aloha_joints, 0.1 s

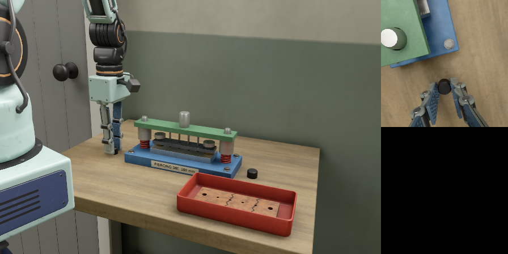R joints -26 30 0 123 0 27 98, 388 177 26, 0 0 -100, -95 -31 0, 23. Torso joints 383. Base. Camera -134 -499 355, 74 59 -31, 63 -77 3
[-0.460, 0.524, 0.001, 2.147, -0.005, 0.469, 1.718, 0.16, 0.383, 0.000, 0.000, 0.000]

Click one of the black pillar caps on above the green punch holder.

[-0.461, 0.505, 0.000, 2.148, -0.004, 0.486, 1.718, 0.00, 0.383, 0.000, 0.000, 0.000]
